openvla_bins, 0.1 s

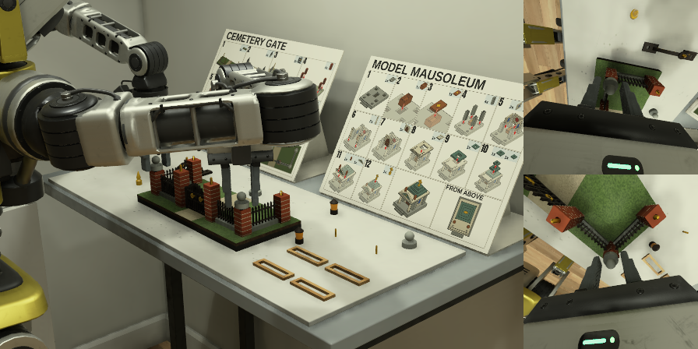R -35 43 1464, 3 94 33, 99 -6 9, 35. L -211 -24 1673, 3 94 34, 80 -23 56, 35. Base. Camera 618, -3 -94 -33

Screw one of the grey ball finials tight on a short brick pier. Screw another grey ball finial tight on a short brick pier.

128 129 128 129 170 143 0 128 129 128 129 170 143 1 128 128 128
